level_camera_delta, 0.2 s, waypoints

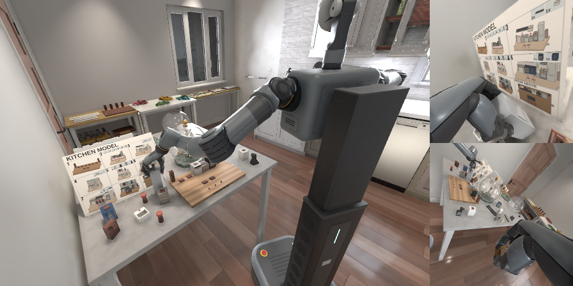R 547 319 1217, 0 100 1, -98 0 18, 1, tips 18 34 124, 25 59 124, 6 45 64, -14 43 56. L -332 530 748, 0 100 0, 99 0 17, 44, tips 17 -13 123, 26 -73 125, 6 -73 124, -13 -41 58. Base. Camera 1524, -2 45 89, 100 5 0

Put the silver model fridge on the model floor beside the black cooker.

R501500500500500500499t502508498i499493498m500500500r500500500 L502464501500501500485t503468492i499518496m500516495r500500500 B500500500
